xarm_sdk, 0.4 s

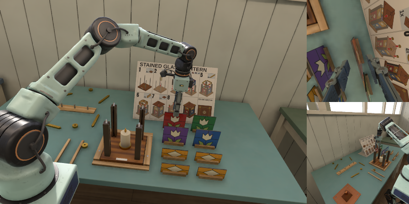R 528 -409 121, 3 0 -100, 100 0 3, 43. Base. Camera -325 -319 657, 86 2 -51, 7 -99 8
arm.set_servo_cartesian([528.2, -409.0, 121.4, 178.0, -0.1, 90.1])
arm.set_gripper_position(264)
base.move(0.0, 0.0, 0.0)

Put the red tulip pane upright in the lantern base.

arm.set_servo_cartesian([528.3, -409.5, 97.9, 178.0, 0.0, 90.1])
base.move(-0.1, -0.2, 0.0)
